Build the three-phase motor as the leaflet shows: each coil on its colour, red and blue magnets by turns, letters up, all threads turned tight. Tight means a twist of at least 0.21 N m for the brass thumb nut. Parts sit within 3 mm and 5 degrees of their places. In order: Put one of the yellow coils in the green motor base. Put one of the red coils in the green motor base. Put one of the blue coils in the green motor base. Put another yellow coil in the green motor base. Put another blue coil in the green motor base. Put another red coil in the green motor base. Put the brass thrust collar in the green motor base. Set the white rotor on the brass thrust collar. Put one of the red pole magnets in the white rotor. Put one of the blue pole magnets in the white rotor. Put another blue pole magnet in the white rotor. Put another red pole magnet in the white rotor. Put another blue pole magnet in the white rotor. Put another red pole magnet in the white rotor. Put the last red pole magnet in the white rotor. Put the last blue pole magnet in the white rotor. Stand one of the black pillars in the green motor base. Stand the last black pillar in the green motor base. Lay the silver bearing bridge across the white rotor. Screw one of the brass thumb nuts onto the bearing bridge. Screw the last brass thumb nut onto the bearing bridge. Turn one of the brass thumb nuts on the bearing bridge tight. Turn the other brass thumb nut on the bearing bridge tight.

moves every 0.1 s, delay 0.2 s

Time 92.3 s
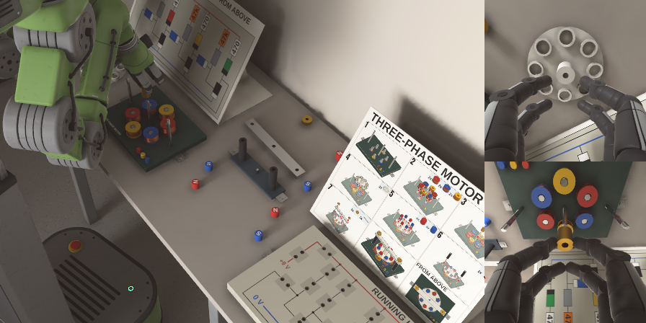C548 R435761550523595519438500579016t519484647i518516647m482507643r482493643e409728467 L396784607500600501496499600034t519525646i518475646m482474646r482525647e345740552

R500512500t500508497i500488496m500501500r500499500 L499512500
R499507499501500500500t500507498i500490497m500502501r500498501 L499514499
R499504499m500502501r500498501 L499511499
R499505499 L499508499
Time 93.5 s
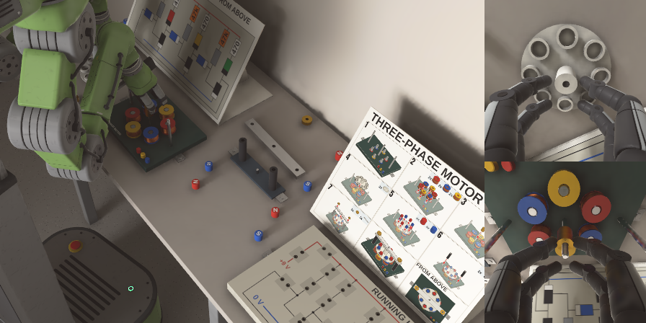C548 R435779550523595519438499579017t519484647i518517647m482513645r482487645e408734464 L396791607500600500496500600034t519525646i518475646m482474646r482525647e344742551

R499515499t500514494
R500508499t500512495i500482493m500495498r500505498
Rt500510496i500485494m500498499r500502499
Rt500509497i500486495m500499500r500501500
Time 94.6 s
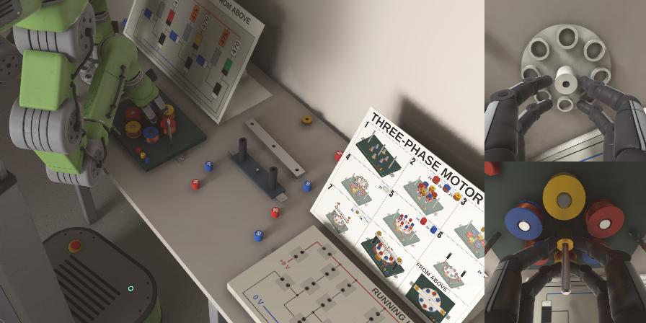C548 R435787550523595519438499579016t519484647i518516647m482507644r482492644e408736463 L395791607500600500496500600032t519524646i518476646m482475646r482524647e344742551

Rt500498500i500502500m500503500r500497500 Lt500501500i500501500m500504500
Rt500495500i500504500m500507501r500494501 Lt500495499i500505499m500505499r500494498
Rt500497499i500503499m500509502r500492502 Lt500485495i500517494m500516494r500483493
Ri500501499m500509502r500491502 Lt500478491i500528487m500526487r500474486
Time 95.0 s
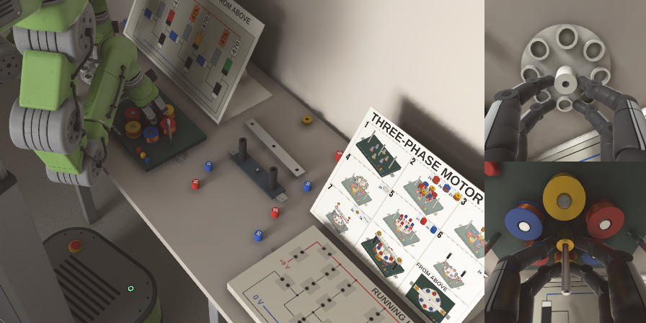C548 R435787550523595519438499579021t519482647i518519647m482509643r482491643e408736463 L395791607500600500496500600027t519522647i518479646m482481646r482518647e344742551

Rm500507502r500493502 Lt500478490i500531485m500524487r500476487
Lt500479492i500530486m500515493r500485493
Lt500483494i500524490m500510496r500490496
R499498500r500498501 Lt500490497i500515495m500501501r500499501
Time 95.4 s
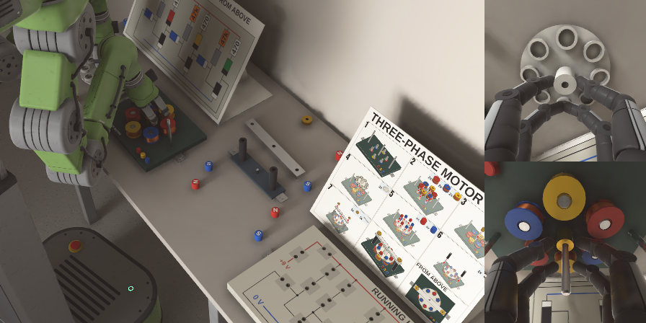C548 R435787550523595519438499579026t519479646i518521646m482517645r482483645e408736463 L395791607500600499496501600022t519518646i518480646m482493641r482504641e344742551

R499494500 L499496499t500494498i500510497m500497502r500503502
R500488500499500499500 L500490498t500494498i500509498m500496502r500504502
R502473501 L504476493501499500500t500495498i500508498m500496501r500505502
R505459505e501488512 L509463486i500507498m500496501r500505501e502497500
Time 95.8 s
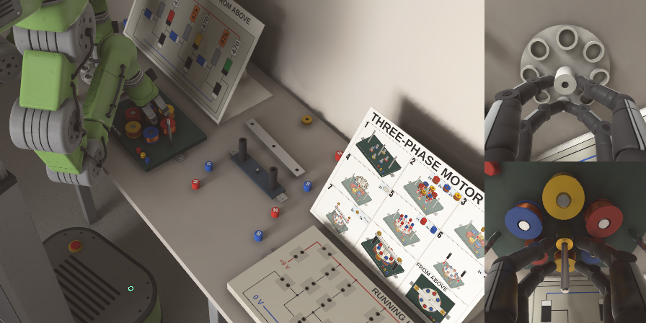C548 R435787550523595519438499579026t519479646i518521646m482520646r482479646e408736463 L395791607501600500496500600023t519519647i518480646m482492643r482505643e344742551

R515453512 L519454472500498500500t500495499
R528457519 L529451460499496501500t500494498i500509497m500499500r500501500
R546470521 L536451449499495501500t500492498i500513496m500503499r500496499
R561484517500501500500 L540452444499495500500t500491497i500514495m500506498r500494498
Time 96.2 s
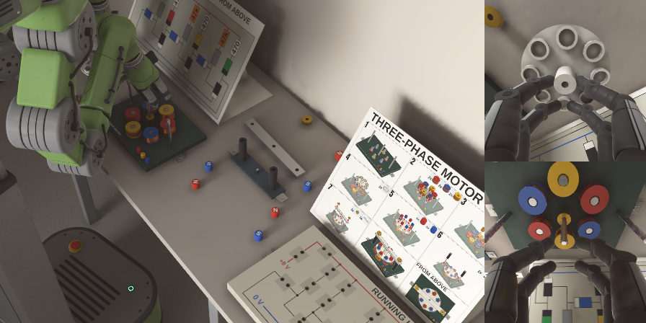C548 R437775552524595519438500579026t519479646i518521646m482520646r482479647e408732468 L398780603501600501495499600024t519519647i518479647m482488644r482510644e346740551

R571494505500501500500 L541462441499495500500t500490497i500516495m500506498r500493498
R575497491500501500500 L541473440499495500500t500489496i500515495
R574499476 L541487440499495500500t500491497i500512496m500501500r500499500
R571499466 L540497442499495500500t500493498i500510497m500498501r500503501
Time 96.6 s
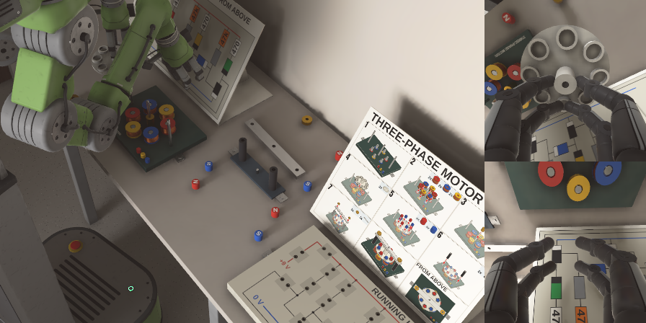C548 R461764560523596518439500579026t519479646i518521646m482520646r482479647e413730484 L415759580500600501487499599023t519519647i518480647m482491643r482506643e351725548

R566500457e518494502 L534509449499496500500t500494498i500508498m500496502r500505502
R561500450 L528516457499497499500t500495498i500506498m500495501r500505501
R556500444 L518517471499498499500t500496498i500505498m500495501r500505501
R551499440 L508512485m500496501r500504501
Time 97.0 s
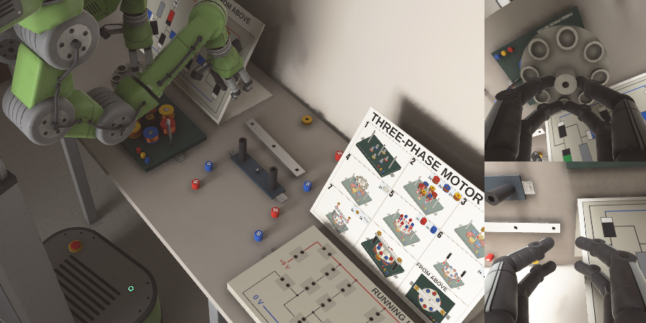C548 R491764547522596518439499579026t519479646i518521646m482520646r482479647e422728488 L431757557499600501480499598023t519519647i518480647m482490644r482508644e361722544

R546500436 L502506495t500494498i500509497m500501500r500499500
R541501433 L499502498t500490497i500515495m500507498r500493498
R533506430499499499500 Lt500485495i500521492m500514494r500486494
R523514428 Li500522491m500513494
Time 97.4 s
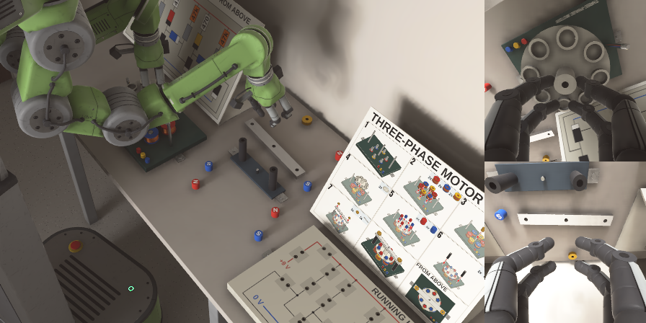C548 R514764523522596519439499579026t519479646i518521646m482520646r482479647e430726485 L437763549500600500478499598024t519519647i518480647m482486645r482512645e365727542

R507526428 Lt500488495i500518493m500506497r500495497
R492536434 L499499500t500491497i500514495m500501500r500499500
R481541451 Lt500492497i500512496m500499501r500501501
R476540469 Lt500493498i500510497m500497501r500502501
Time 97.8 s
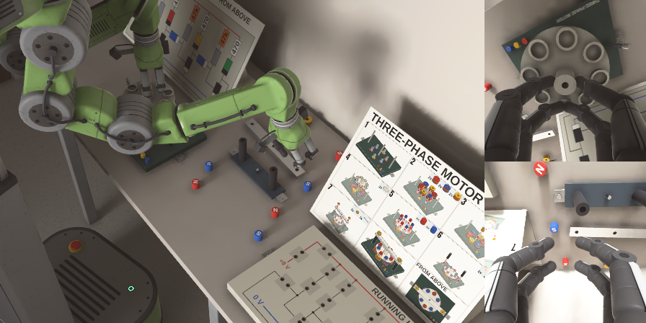C548 R524768497522596519438499578026t519479646i518521646m482520646r482479647e434727479 L437763549500600500478500598021t519518647i518480646m482493642r482505642e365728542

R481529485499501499500 Lt500494498i500509497m500497501r500503501
R489516495 Li500508498m500496501r500504501
R496506499 Lt500495498i500507498
hold
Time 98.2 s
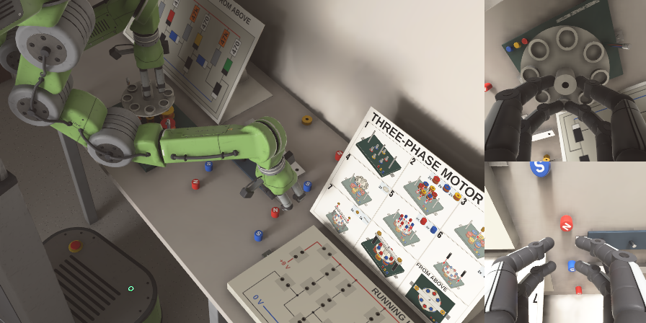C548 R517784478523596519438499579026t519479646i518521646m482520646r482479647e426732476 L437763549500600500478500598023t519519647i518480647m482491643r482507643e365727542

Lt500494498i500510497m500501500r500499500
Lt500491497i500513496m500504499r500496499
L498499500500499500500t500490497i500515495m500506498r500494498
Li500514495m500504498r500496498
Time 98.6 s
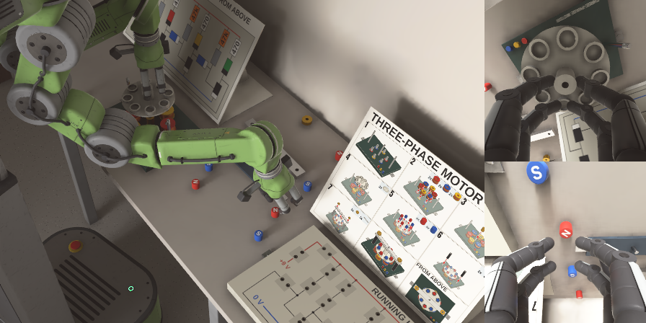C548 R516787478523596518439500579026t519479646i518521646m482520646r482479647e425733476 L437763549500600500478500598023t519519647i518480647m482488644r482510644e365727542

R498498500 L499499500t500492497i500511496m500501500r500499500
Lt500493498i500509497m500497501r500503501
Lt499495498i500507498m500496502r500504502
Li500506498m500495502r500505502
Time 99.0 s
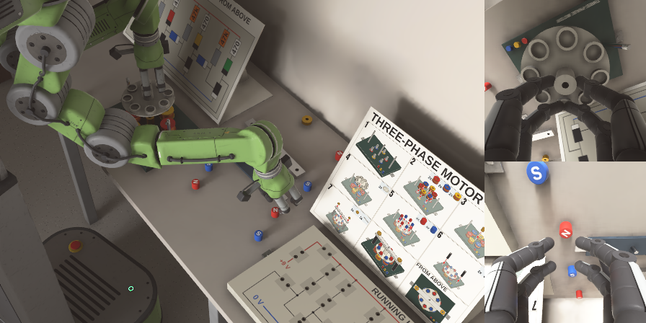C548 R516786478524596518439500579026t519479646i518521646m482520646r482479647e424733476 L437763549500600500477500597022t519519647i518480647m482492643r482506643e365727542

Lt500496498m500496501r500504501
Lt500496499
R499501501i500501500m500501500 L497500500t500494498i500510497m500501499r500499499
R499506502 L495501500t500491497i500514495m500506498r500494498
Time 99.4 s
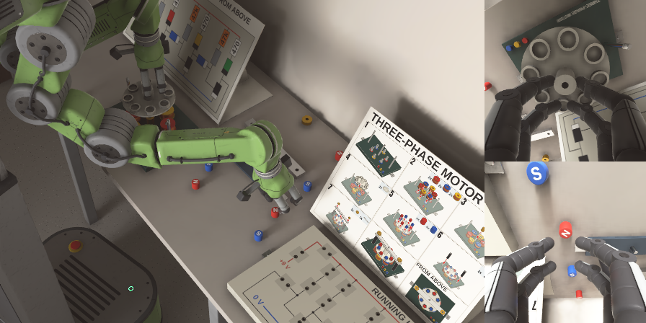C548 R516786478523596518439500579026t519479646i518521646m482520646r482479647e424733476 L437763549500600500478500597023t518519647i518480647m482487645r482511645e365727542

R498510501501500500500 L495502501t500489496i500517494m500509497r500491497
R498513501 L497502501t500488496m500508497r500492497
R499512500 L498502500i500515495m500504498r500496498e499499500
R499510500 L499503499t500490497i500512496m500501500r500499500e499498500
